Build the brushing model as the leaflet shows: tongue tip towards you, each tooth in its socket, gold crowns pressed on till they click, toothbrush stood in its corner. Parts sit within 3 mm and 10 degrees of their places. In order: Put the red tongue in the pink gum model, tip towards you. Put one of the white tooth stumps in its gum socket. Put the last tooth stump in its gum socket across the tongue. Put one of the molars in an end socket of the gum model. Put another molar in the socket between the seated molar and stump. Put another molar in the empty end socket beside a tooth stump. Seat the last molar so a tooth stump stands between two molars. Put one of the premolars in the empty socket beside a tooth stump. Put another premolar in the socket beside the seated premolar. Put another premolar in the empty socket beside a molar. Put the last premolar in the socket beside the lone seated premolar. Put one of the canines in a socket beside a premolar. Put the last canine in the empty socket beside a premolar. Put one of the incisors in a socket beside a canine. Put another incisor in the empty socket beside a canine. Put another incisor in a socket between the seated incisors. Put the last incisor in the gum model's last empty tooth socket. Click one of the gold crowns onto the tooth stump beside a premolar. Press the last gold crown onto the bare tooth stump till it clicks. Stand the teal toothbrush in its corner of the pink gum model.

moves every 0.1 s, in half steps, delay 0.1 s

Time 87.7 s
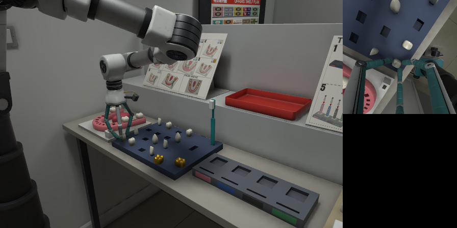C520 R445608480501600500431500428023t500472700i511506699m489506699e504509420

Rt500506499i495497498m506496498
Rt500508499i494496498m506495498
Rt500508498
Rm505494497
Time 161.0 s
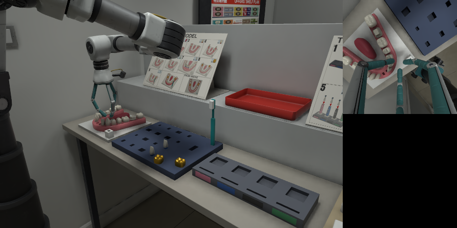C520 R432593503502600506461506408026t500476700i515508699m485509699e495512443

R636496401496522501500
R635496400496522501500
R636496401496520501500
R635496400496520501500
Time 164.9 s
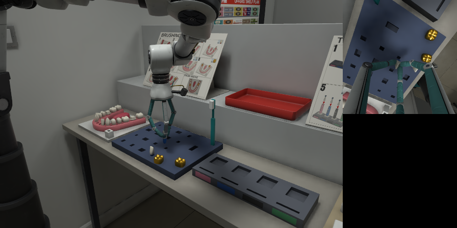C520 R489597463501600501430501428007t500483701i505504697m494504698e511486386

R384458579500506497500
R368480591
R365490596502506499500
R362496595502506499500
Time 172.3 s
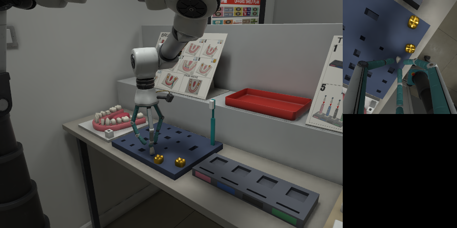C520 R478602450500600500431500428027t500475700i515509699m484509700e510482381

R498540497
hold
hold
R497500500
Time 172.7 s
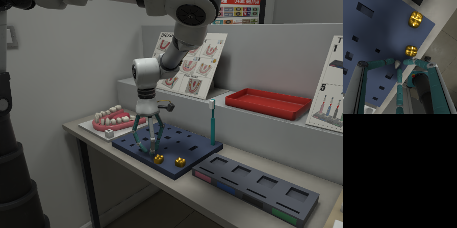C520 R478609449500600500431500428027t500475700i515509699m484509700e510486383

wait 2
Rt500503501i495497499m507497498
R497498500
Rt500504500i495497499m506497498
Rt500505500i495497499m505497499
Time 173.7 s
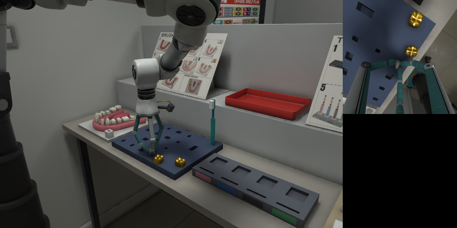C520 R478609449500600500431501428010t500482700i507504698m494504698e510486383

Rt500506499i495495498m505495498
Rt500507498m505494497
Rt500508498i495494497
Rm505494497
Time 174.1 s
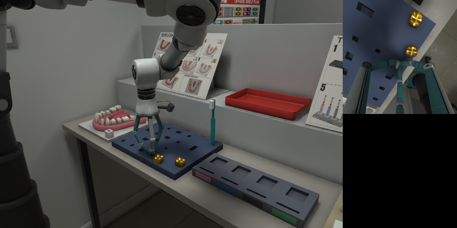C520 R478609449500600500431501428008t500483700i506504698m494503698e510486383

hold
hold
R496482498
R496464498
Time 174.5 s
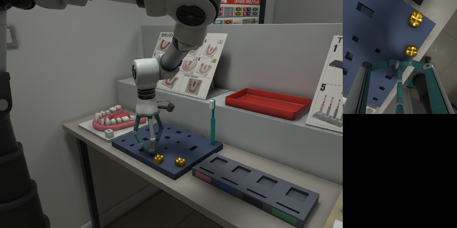C520 R478609449500600500431501428007t500483701i506503698m495503697e510486383

R496438501500498500500
R487418507
R468408531500496500500
R441412558502494499500
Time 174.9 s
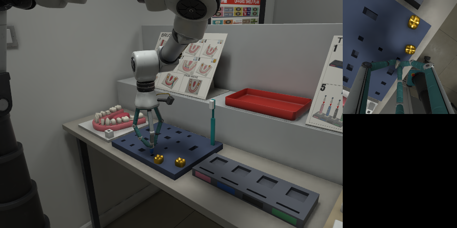C520 R478601450500600501431501427007t500483701i506503697m495503697e510482381

R412436586502494499500e507546581
R392462606500494497500e507572621
R381484619500494497500e498586650
R376494622500494497500
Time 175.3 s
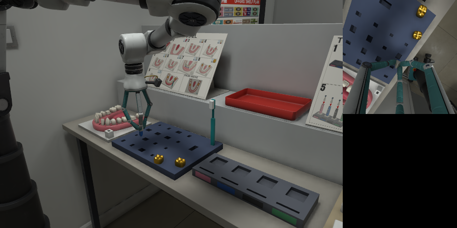C520 R466589462501600501433502425007t500483701i506503697m495503697e511488391

R376496622503494498500
R375496620503494498500
R376496622503492498500
R375498620503492498500e431554657
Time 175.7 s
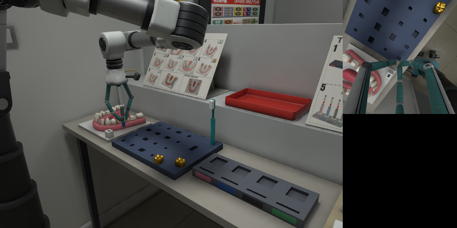C520 R445589482502600502436503423007t500483701i506503697m495503697e506503420

R378498618503494498500
R382500613503494498500
R394506602503494498500
R409518586504494499500
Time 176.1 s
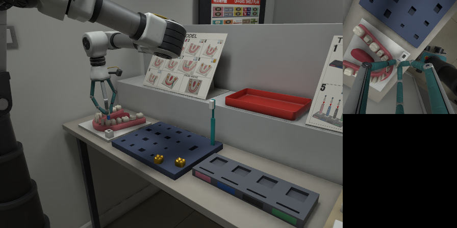C520 R425589503503600503439504421007t500483701i506503697m495503697e493512446

R436534561506494498500
R460548537504494499500
R479548518
R490538507502498499500
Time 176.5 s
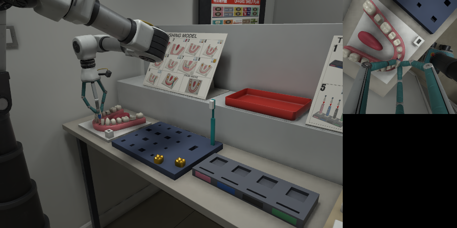C520 R413594515504600505442506419007t500483701i506503697m495503697e482517458

R496522501
hold
hold
hold
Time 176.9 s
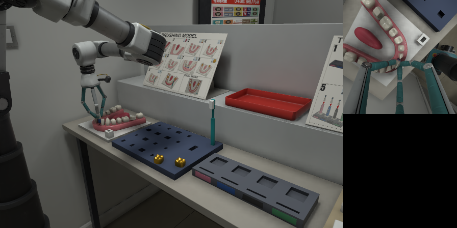C520 R412599516504600505443507418007t500483701i506503697m495503697e480519459

hold
R497500500
R497502500
R498506501
R498508501
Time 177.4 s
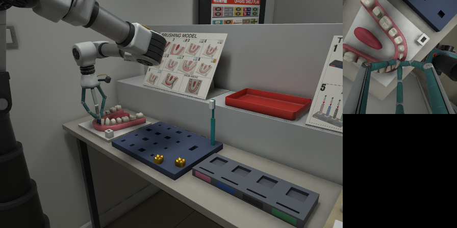C520 R412600516504600505443507418007t500483701i506503697m495503697e480519459

R497510500
R497512500
R497512500
R497514500
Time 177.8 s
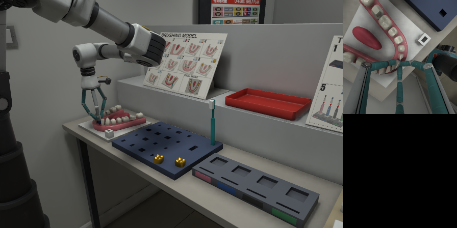C520 R412601516504600505443507418007t500483701i506503697m495503697e479520458

R497512500
R496512498
R496512498
R498512497
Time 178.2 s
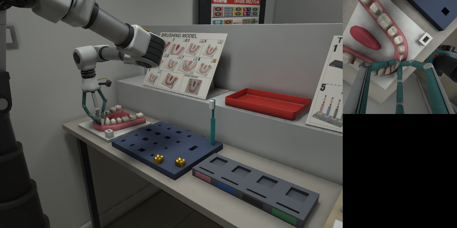C520 R412604516504600505443507418007t500483701i506503697m495503697e479521458

R499508498
hold
hold
hold
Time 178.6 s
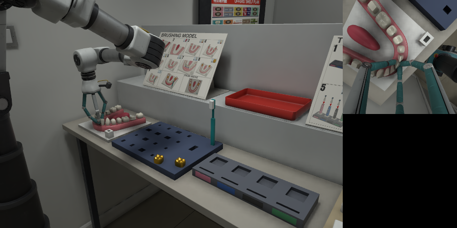C520 R412606516504600505443507418007t500483701i506503697m495503697e479521458

Rt500497499i503501499m497501499
R497498500t500498499
Rt500498499
Rt500496499i503502499m497502499
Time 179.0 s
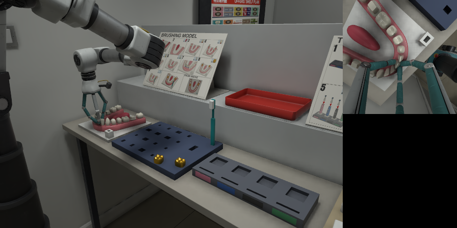C520 R412606516504600505443507418011t500480700i507504696m493503696e479522458

Rt500495500i505503501m496503501
Rt500495500i506504502m494504502
Rt500494501i506504502m494504502
Rt500495500i504503502m495503502
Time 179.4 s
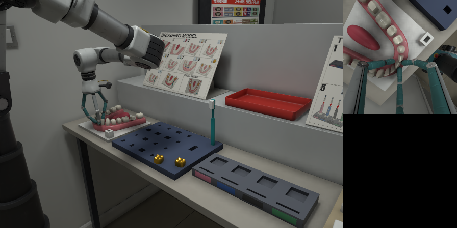C520 R412606516504600505443507418022t500476699i513507697m488506697e479522458

Rt500495500
Rt500495500i502501501m498501501
Rt500495500m499501501
Rt500495500
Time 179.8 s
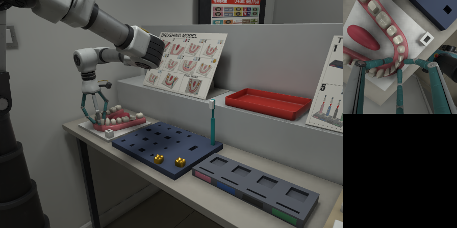C520 R412606516504600505443507418033t500469700i517509699m484509699e479522458

Rt500495500
Rt500495500
R499490498t500495500
R499478498t500497500
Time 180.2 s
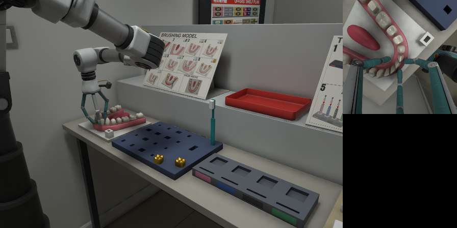C520 R412606516504600505443507418039t500463700i517510699m483510700e479522458

R499456496500502500500
R503436490501508502500
R522432472501516502500
R550442444500528503500
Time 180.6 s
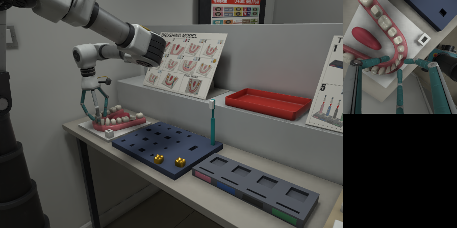C520 R412600516504600506442507419041t500460700i517510699m483510700e480519458

R577462415500538503500
R596480393500544503500e587470385
R604490385500544503500
R608496380498544504500
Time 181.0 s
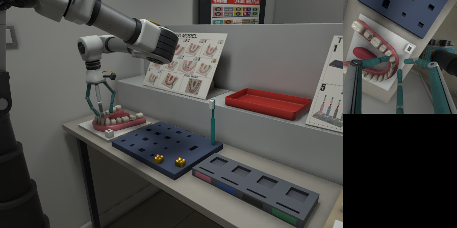C520 R424593504503600506427506431041t500460700i517510699m483510700e491516446

R607496378498544504500
R608498377497546502500
R608496380497546502500
R608498380497546502500
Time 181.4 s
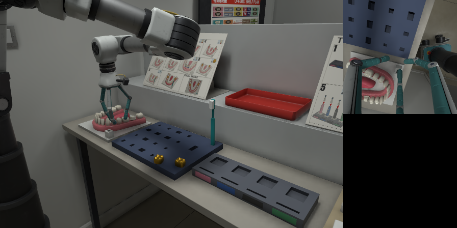C520 R442593484502600504412504452041t500460700i517510699m483510700e504508421

R608496380498544501500
R609498378498544501500
R606496381498544501500
R603496386498546501500
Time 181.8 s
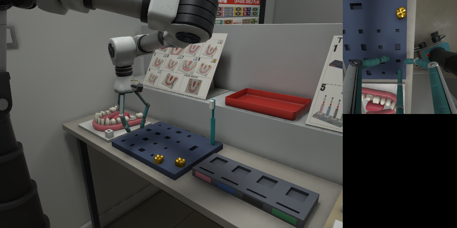C520 R461593464502600503403502477041t500460700i517510699m483510700e510494394

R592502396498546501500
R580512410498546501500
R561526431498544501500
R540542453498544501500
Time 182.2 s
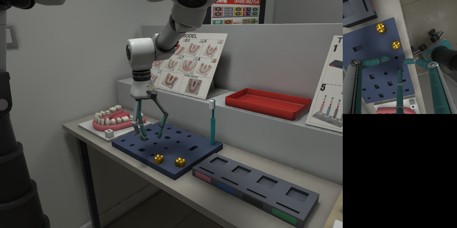C520 R478593446501600502400501503041t500460700i517510699m483510700e509476376

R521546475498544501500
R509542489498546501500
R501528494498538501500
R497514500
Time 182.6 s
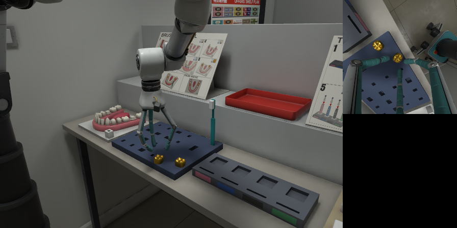C520 R483601440501600500404500529041t500460700i517510699m483510700e509475374

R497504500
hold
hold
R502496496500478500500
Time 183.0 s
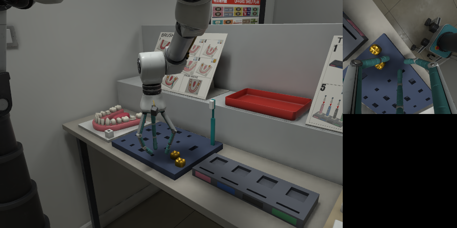C520 R483603440500600500408500538041t500460700i517510699m483510700e509476374

R510496493500458500500
R518496487500442500500
R525496484500436500500
R535496480500434500500
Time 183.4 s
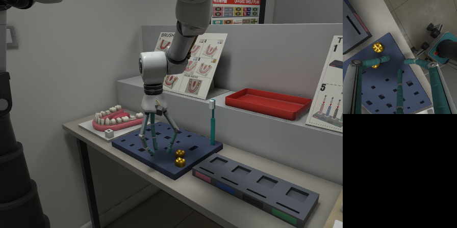C520 R485602439500600500402500521041t500460700i517510699m483510700e509475374

R541496475500432500500
R546498474500432500500
R546498472500432500500
R541498475500432500500
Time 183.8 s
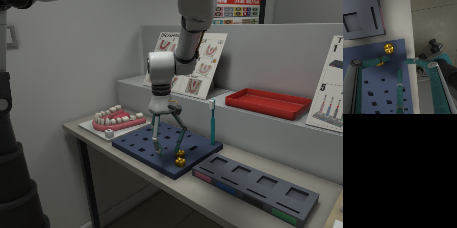C520 R492602436500600500402500482041t500460700i517510699m483510700e508471371

R538496477500434500500e494482485
R531496482500434500500e494488485
R524498485502432499500
R516498488500432500500
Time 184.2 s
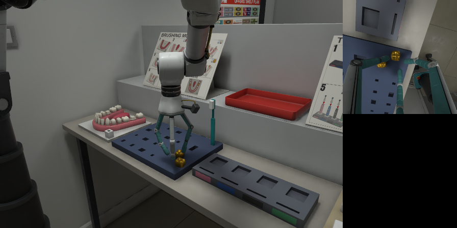C520 R499602432500600500416500446041t500460700i517510699m483510700e507467369

R511498492500436500500
R506498495500454500500
hold
hold
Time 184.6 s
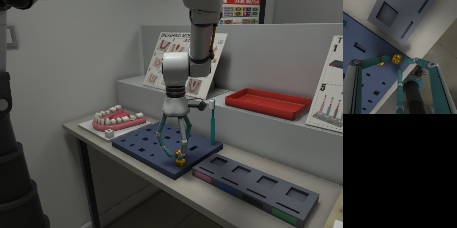C520 R502602431500600500440500420041t500460700i517510699m483510700e506466368

hold
hold
hold
R496506498
R496514498
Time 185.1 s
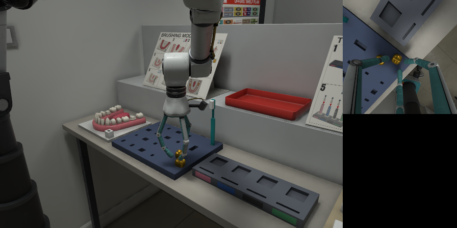C520 R502602431500600500443500418041t500460700i517510699m483510700e506466368

R496528498500498500500
R497534500
R497532500
R499526498
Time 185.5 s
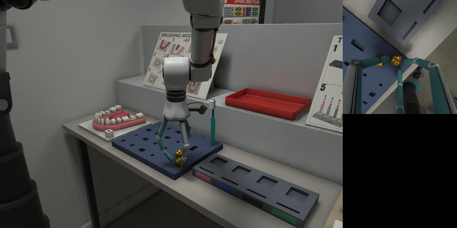C520 R502606430500600500444500417041t500460700i517510699m483510700e507469369

hold
R496506498
hold
hold
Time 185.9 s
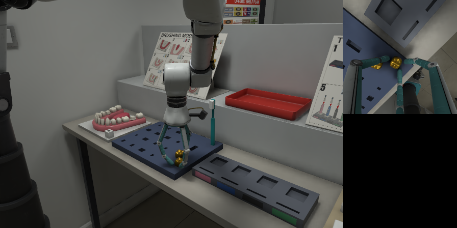C520 R502610430500600500444500417041t500460700i517510699m483510700e508471371

hold
Rt500509500i495498501m506497500
Rm505497501
Rt500509500i495497501m505497501
Rt500507500i494496500m506496500
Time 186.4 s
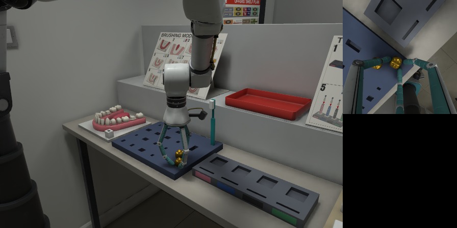C520 R502610430500600500444500417031t500467700i514508700m487508700e508471371

Rt500509500i494496500m508495499
Rt500510499i493495499m508495498
Rt500512498i492494499m508495498
Rt500512497i493494498
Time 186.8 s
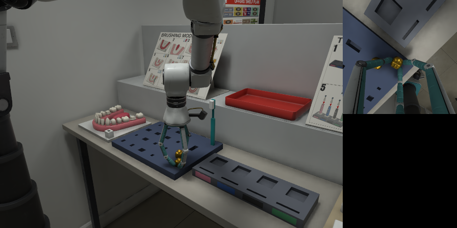C520 R502610430500600500444500417025t500470701i512508702m489507701e508471371

Rt500512497m506494498
Rt500512497i496494498m504493498
hold
hold
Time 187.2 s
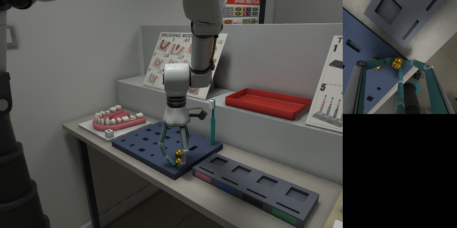C520 R502610430500600500444500417024t500472700i511509702m490509702e508471371

R497482500500504500500
R497464500500508500500
R497438500502518499500
R494420505500528500500
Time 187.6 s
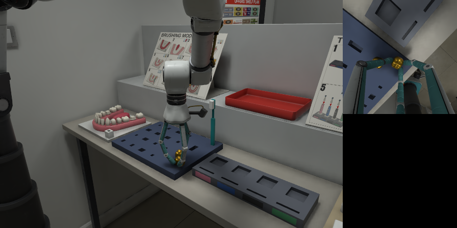C520 R502607430500600500442500419024t500472700i511509702m490509702e507470370

R474412529500536500500
R450418561500540500500
R426444596500540500500
R411470619500540500500
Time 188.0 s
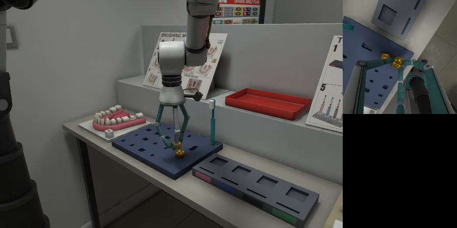C520 R498594436500600501426501432024t500472700i511509702m490509702e506464367

R402488633500540500500
R399496637500540500500
R398496638500542500500e515614623
R395496638499542498500e506610634
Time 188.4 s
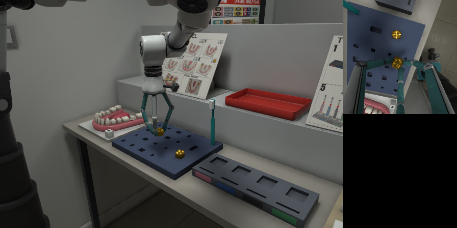C520 R482592458500600500413500451024t500472700i511509702m490509702e510480379

R395496638499540498500
R395496638500540500500
R395496635502540499500
R397496637502540499500
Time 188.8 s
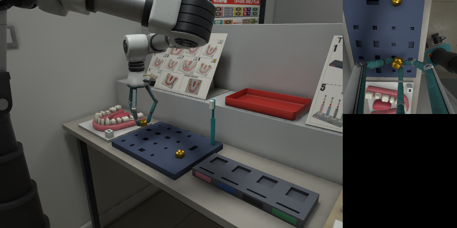C520 R465592481500600500404500473024t500472700i511509702m490509702e509499403

R394498636502540499500
R395498638502542499500
R395496635502542499500
R395496635502540499500
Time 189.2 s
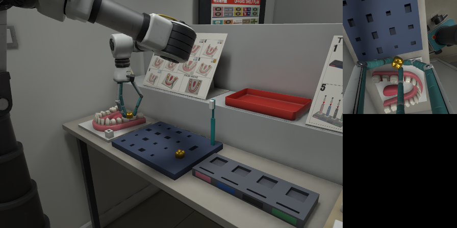C520 R448592504500600500400500496024t500472700i511509702m490509702e500512429

R395496635502540499500e411528636
R395496635502540499500
R399496633502540499500
R403498625502540499500
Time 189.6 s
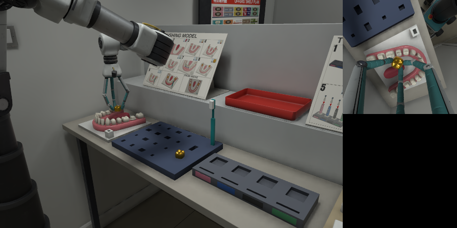C520 R430592527500600500402500520024t500472700i511509702m490509702e485518453

R412502613503540500500
R423508598503540500500
R441522572503536500500
R460534551502532499500
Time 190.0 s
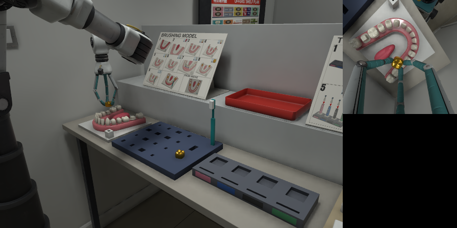C520 R416593546500600499409500542024t500472700i511509702m490509702e467519470

R477538529502522499500
R488534514
R492522503
hold
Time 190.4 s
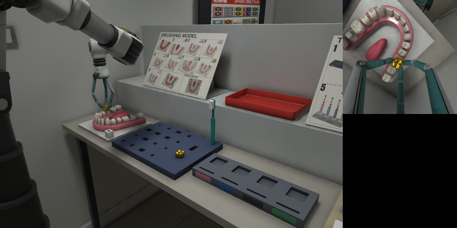C520 R412599551500600499415501552024t500472700i511509702m490509702e459521475

R499502498503500500500
hold
R499498498
hold
